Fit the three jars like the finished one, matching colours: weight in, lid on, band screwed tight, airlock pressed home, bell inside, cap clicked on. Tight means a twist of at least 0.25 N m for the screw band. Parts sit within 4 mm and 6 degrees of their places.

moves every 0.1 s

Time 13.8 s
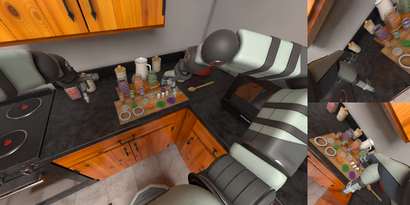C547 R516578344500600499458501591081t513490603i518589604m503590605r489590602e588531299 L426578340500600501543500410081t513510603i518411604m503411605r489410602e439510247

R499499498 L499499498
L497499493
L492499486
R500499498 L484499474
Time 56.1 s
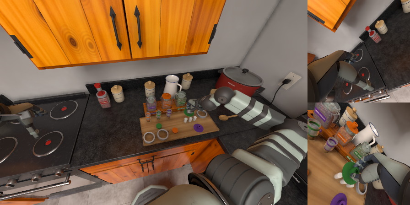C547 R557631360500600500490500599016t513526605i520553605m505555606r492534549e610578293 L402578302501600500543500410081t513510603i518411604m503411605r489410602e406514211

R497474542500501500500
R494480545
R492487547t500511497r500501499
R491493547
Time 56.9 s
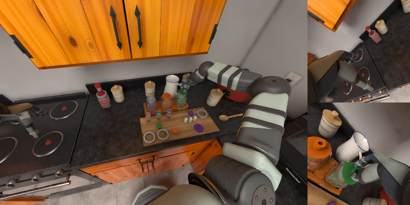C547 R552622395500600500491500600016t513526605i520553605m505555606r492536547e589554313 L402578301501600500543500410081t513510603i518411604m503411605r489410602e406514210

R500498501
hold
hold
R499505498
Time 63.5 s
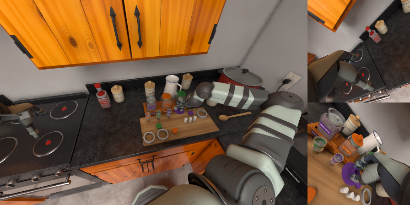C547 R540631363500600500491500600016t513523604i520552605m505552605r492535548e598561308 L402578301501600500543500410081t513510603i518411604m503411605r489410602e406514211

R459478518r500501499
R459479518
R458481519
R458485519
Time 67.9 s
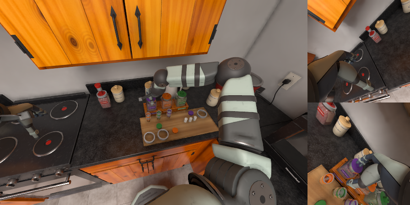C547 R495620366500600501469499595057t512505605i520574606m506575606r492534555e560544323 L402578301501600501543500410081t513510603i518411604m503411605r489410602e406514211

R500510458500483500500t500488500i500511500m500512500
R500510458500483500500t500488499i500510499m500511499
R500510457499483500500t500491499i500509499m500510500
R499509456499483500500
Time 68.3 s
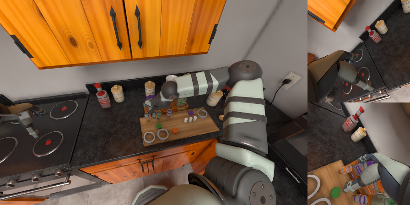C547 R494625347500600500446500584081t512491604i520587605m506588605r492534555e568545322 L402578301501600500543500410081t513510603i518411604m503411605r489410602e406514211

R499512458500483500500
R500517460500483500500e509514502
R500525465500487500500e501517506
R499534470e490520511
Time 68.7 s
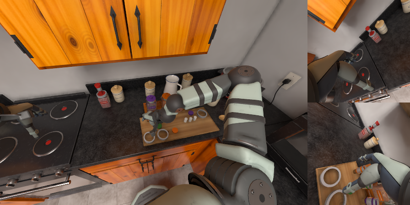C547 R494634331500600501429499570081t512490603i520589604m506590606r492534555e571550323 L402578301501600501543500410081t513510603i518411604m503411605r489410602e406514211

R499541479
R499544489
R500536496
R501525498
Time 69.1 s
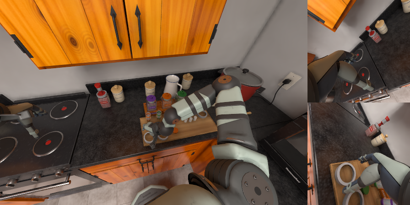C547 R494651326500600500429500571081t512490603i520589604m506590606r492534555e566562327 L402578301501600500543500410081t513510603i518411604m503411605r489410602e406514211

R501512499
R501504499
hold
hold
hold
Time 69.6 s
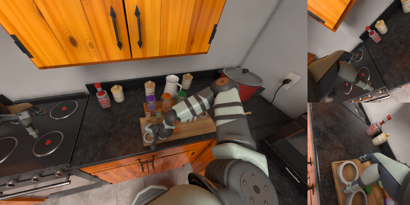C547 R494653326500600500429500571081t512490603i520589604m506590606r492534555e566565328 L402578301501600501543500410081t513510603i518411604m503411605r489410602e406514211

hold
hold
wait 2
R499507499t500505501i500496501m500499499
R499514499t500508501i500492501m500495499
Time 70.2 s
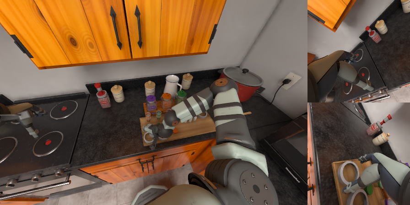C547 R493656326500600500429500571081t512492604i520587605m506589605r492534555e566565328 L402578301501600501543500410081t513510603i518411604m503411605r489410602e406514211

R499515499t500508501m500495500
R500511500t500506500i500494500m500494500
R501507499t500505500i500495500m500494500
R501504499t500502500i500498500
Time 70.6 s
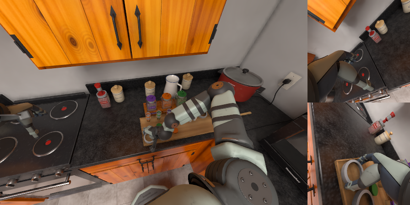C547 R493660326500600500429500571070t512499604i520580605m506583605r492534555e565569328 L402578301501600500543500410081t513510603i518411604m503411605r489410602e406514211

R500502499t501500500i500500501m500495500
Rm500494500
Rt500503500i500498500m500499500
Rt500513501i500494500m500497500r500500499
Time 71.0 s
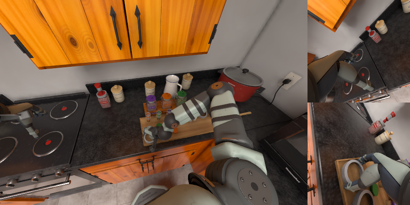C547 R493660326500600500429500571069t513498604i520579606m506579605r492534555e565570329 L402578301501600501543500410081t513510603i518411604m503411605r489410602e406514211

R501498499t500522500i499490500m500493500r500500497
R501492499t500526500i499488501m500489500e504499499
R500484499500499500500e503492499
R501472500500498500500t501524499i499487501m500488500r500500498
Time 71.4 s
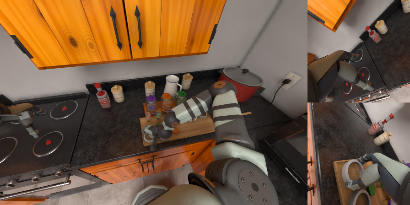C547 R493656326500600500428500570066t512501605i520579606m506580605r492534553e566568328 L402578301501600500543500410081t513510603i518411604m503411605r489410602e406514211

R501460503500497500500i499487500m500487499r500500498
R501459513500496500500r500500498
R501463525500494500500
R502468535500494500500r500500498
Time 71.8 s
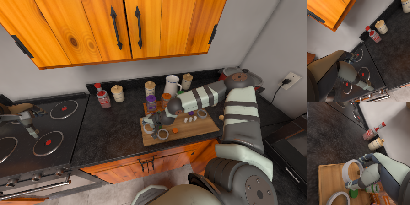C547 R494639335500600500423500564065t512501605i520578605m506579605r492534551e573557324 L402578301501600501543500410081t513510603i518411604m503411605r489410602e406514211

R503474540500494500500
R502476543500493500500
R501476542500493500500r500501498e502498498
R501476541500493500500
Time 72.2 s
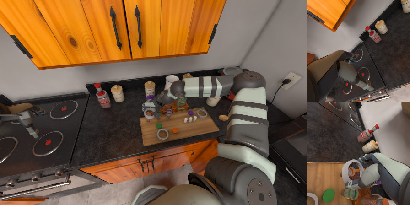C547 R494628354500600500417500556065t512501605i520578605m506579605r492534548e577554321 L402578301501600500543500410081t513510603i518411604m503411605r489410602e406514211

R502477541500493500500
R502477541501494500500
R502481542501494500500m500488499r500501499
R501490542500494500500
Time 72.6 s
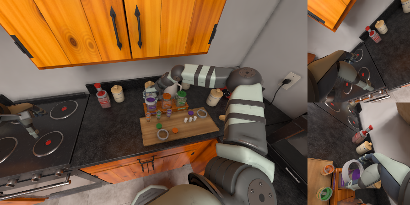C547 R495620371500600500413500549065t512501605i520578605m506579605r492535547e573552322 L402578301501600501543500410081t513510603i518411604m503411605r489410602e406514211

R501500540500494500500
R501505530500495500500
R501506518
R501503507501499500500
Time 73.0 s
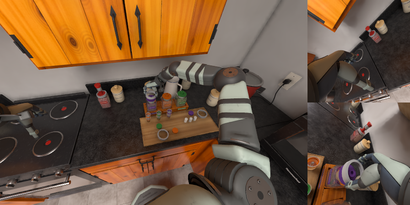C547 R496622385500600500409500542065t512501605i520578605m506579605r492536547e564553325 L402578301501600500543500410081t513510603i518411604m503411605r489410602e406514210

hold
hold
R501499499
hold
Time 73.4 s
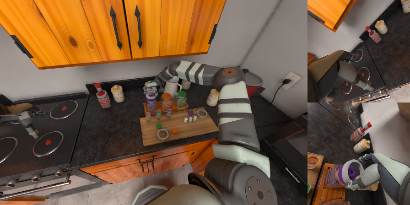C547 R496622385500600500409500542065t512501605i520578605m506579605r492536547e564553326 L402578301501600501543500410081t513510603i518411604m503411605r489410602e406514211

R501504498502500503500
R502508497504500506500
R503508497505500507500
R503507497505500507500
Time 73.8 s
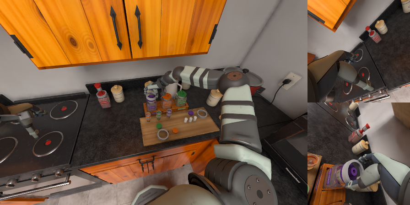C547 R496625384492599506409490541065t512501605i520578605m506579605r492536547e569557325 L402578301501600500543500410081t513510603i518411604m503411605r489410602e406514211

R502507497
R500506498
R497504500
R496503501
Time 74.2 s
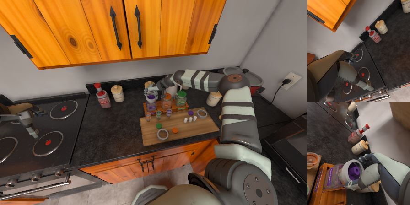C547 R496628385490599507410488541065t512501605i521578605m506579605r492536547e571559325 L402578301501600500543500410081t513510603i518411604m503411605r489410602e406514211

R497502500499500497500
R498502499497500494500t503524499i498488501r500501500
R499502500496500493500
R499502499496500493500
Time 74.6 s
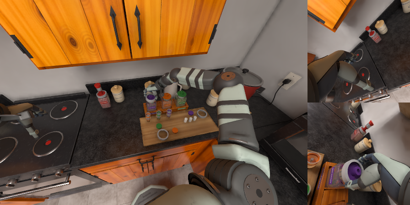C547 R495629385498600503409497541066t514500605i520578606m505579605r492536547e565558326 L402578301501600500543500410081t513510603i518411604m503411605r489410602e406514211

R500501499
R501499499499500499500t500524498
hold
hold
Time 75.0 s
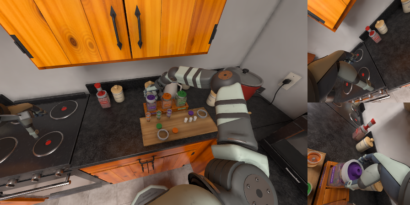C547 R496630385501600501409500541065t514501604i520578606m505579605r492537547e563557327 L402578301501600500543500410081t513510603i518411604m503411605r489410602e406514211

R501499499500516500500e504504500
R501499499499532501500t499523499i499487500m500489500
R501499499499542501500
R501500499500548500500
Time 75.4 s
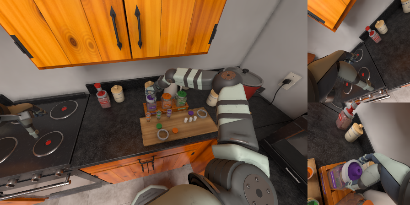C547 R495630385500600500441500580066t513501604i520578605m506579605r492537547e564557326 L402578301501600500543500410081t513510603i518411604m503411605r489410602e406514211

R500500499500551499500
R500500499499551500500
R500501499500552500500e446503505
R501501498499550500500e436501500
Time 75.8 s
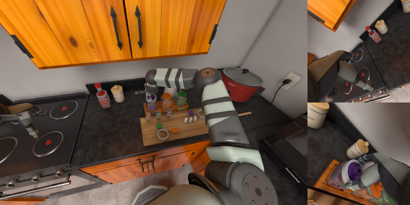C547 R495630385500600500513500599065t512501604i520578605m506579605r492537547e548555329 L402578301501600500543500410081t513510603i518411604m503411605r489410602e406514211

R502501497499545500500e435496493
R502501498500537499500t501517500i499491501m500492500e442500489
R502500497500522500500t500506500i499497500m500497500
R502499497499508500500t500499500i500501500m500501500e485501496
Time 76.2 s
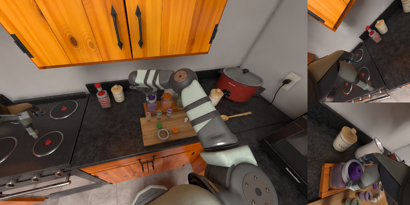C547 R496629385500600501555499583067t512501604i521580605m506581605r492537547e527554326 L402578301501600500543500410081t513510603i518411604m503411605r489410602e407514210

hold
Rt500499500e495497497
Rt500499500i499500500m500501500
R501500498500497500500t500497500i499502500m500503500
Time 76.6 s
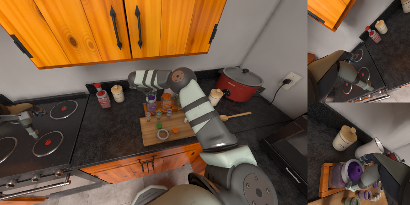C547 R496630385500600500555500584071t512498604i521581605m506582605r492537547e524553325 L402578301501600500543500410081t513510603i518411604m503411605r489410602e406514210

R501500498500483500500t500493500i499506500m500507500r500499502e516487500
R502500498500468501500t500491499i499507499m499509500r500498505
R503500498500456501500i500506499m499506500r500498505
R503500499500447501500m500502500r500498506
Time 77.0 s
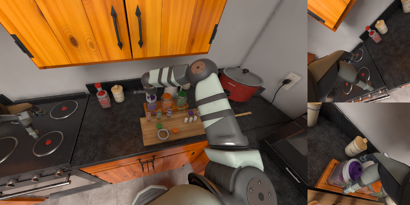C547 R496630385500600500504500600081t512490603i520589604m505590605r492534551e539546325 L402578301501600501543500410081t513510603i518411604m503411605r489410602e406514211

R502499500500444500500i500501500
R501499500500444500500r500500503
R500499500500444501500
R500498501501444501500t500502501i500498501m500498500r500500501
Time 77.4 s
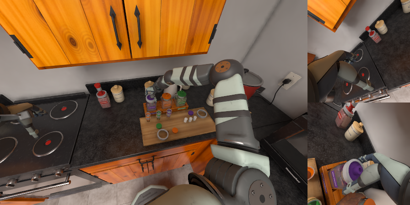C547 R496630385501600500427501569081t512489603i520589604m506590605r492534555e557546325 L402578301501600501543500410081t513510603i518411604m503411605r489410602e406514211

R500499501501444501500t500505501i500495501m500495500
R500499500500445501500
R501499500500451500500t500505501i500495500m500495500
R501499499500460500500t500506500i500495500m500495500
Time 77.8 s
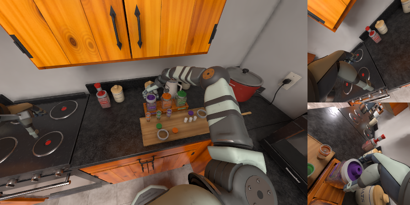C547 R496630385500600500400500498076t512494604i520583605m506584605r492534555e553553328 L402578301501600500543500410081t513510603i518411604m503411605r489410602e406514211

R500499497500477500500t500506500i500495500m500495500
R501499497500492500500t500505500i500495500m500495500
Rt500503500i501500500m500495500
Ri500499500m500499500
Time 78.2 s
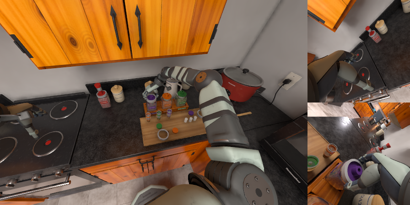C547 R496630385500600500401500483069t512499604i520580605m506580605r492534555e549557329 L402578301501600500543500410081t513510603i518411604m503411605r489410602e406514210

Rt501510501i500495501m500496500r500500499
R501499499500503500500t501518501i499490501m500492500r500500497
R501499499500515500500t502523500i499487501m500488500
R501499498500528500500
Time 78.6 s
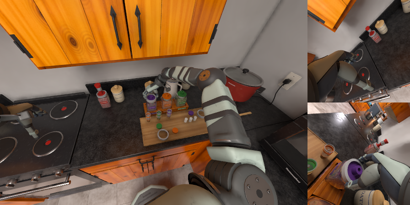C547 R496630385500600500400500493066t512501605i520580605m506580605r492534553e551555328 L402578301501600500543500410081t513510603i518411604m503411605r489410602e406514210

R501500498500538500500r500500498e523485493
R501500498500544500500r500500498
R501500498500546500500r500500498
R500500498500547500500
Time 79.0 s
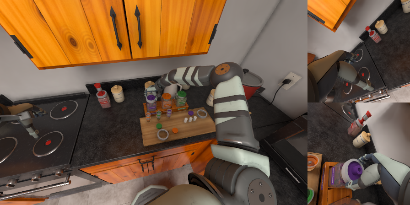C547 R496630385500600500416500554066t512501605i520580605m505580605r492534551e559549325 L402578301501600500543500410081t513510603i518411604m503411605r489410602e406514211

R500500498500547500500r500500498
R500500498500547500500
R500500498500547500500
R500501498500548499500r500501498e456502503
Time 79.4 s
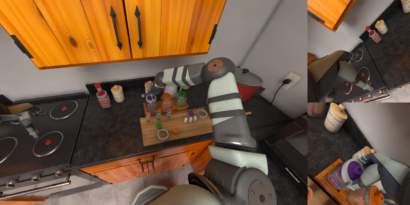C547 R496631385500600500481500598066t512501605i520580605m506580605r492534549e551545325 L402578301501600500543500410081t513510603i518411604m503411605r489410602e406514211

R500500498499547499500
R501500498499546500500
R501501498500542500500
R501501498500535500500t501516500i499491501m500492500r500501500e453515494
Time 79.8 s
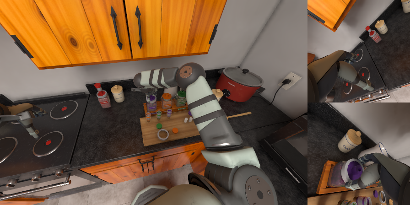C547 R496631385500600500545500589066t513501605i520580605m506580605r492535547e530549325 L402578301501600500543500410081t513510603i518411604m503411605r489410602e406514211

R501500498500520500500t500505500i500497500m500497500
Rt500499500i500501500m500501500r500499500e485500495
Rr500499500
Rt500499500i500501500m500501500
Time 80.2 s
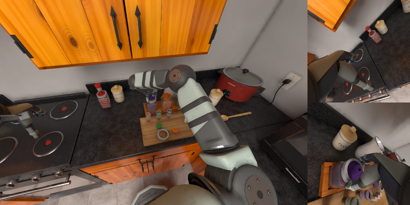C547 R496631385500600500555500583070t513499605i521582605m506582605r492534548e522549323 L402578301501600501543500410081t513510603i518411604m503411605r489410602e406514211

Rt500499500
R501500499500497500500t500497500i500502500m500503500
R501499499500483500500t500493500i499505500m500506500r500500502
R501499499500467500500t500491499i499507499m500507500r500499505
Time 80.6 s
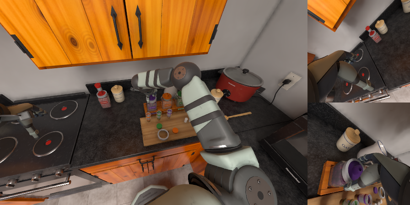C547 R496631385500600500539500592079t512494605i520586605m506586605r492534548e526547323 L402578301501600500543500410081t513510603i518411604m503411605r489410602e407514211

R502499499500455500500r500500506
R503499500500448501500r500499505
R502499500500445501500r500500503
R501499500500444501500r500500502
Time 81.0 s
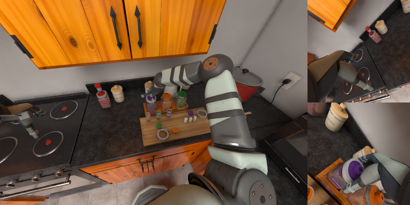C547 R496631385501600499462501593081t512490603i520590604m506589605r492533554e547542324 L402578301501600501543500410081t513510603i518411604m503411605r489410602e406514211

R500499500500443501500
R500499501501444501500t500506501i500494501m500499500r500500501
R501499501501444501500t500509501i500491501m500495500
R501498500500445500500i500492501
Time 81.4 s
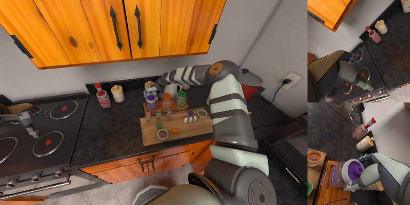C547 R496631385500600500405500532076t513496604i520582605m506587605r492534555e555547325 L402578301501600501543500410081t513510603i518411604m503411605r489410602e406514211

R501499499500451500500t500506500i500494500m500495500
R501500499500461500500t500505500m500495500
R501500498500477500500t500506500i500499500m500495500
R501499497t500501500m500495500
